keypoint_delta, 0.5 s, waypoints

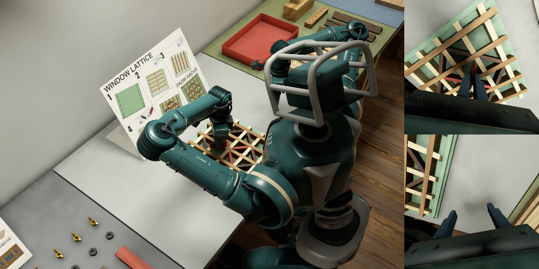R 249 1053 1139, -1 100 1, 6 -1 100, 70. L 40 1085 951, 0 100 0, -13 0 99, 9. Base. Camera 1161, -1 74 67, 100 1 0

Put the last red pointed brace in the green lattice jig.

R529507542514499498489501498 L499500500502500491500500509 B500500500
